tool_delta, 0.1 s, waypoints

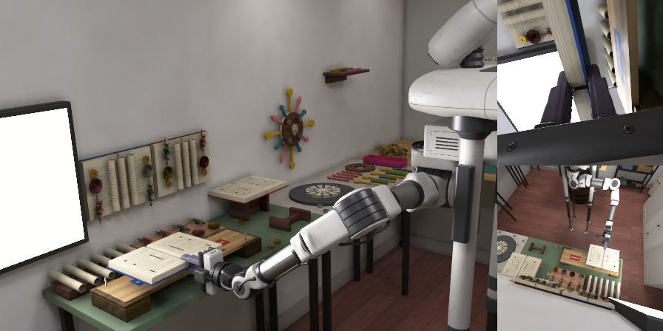R -200 606 1334, -76 1 65, 1 100 0, 18. Base. Camera 723, -1 25 97, 100 5 0

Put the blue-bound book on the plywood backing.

R460507545501500500482 B500500500
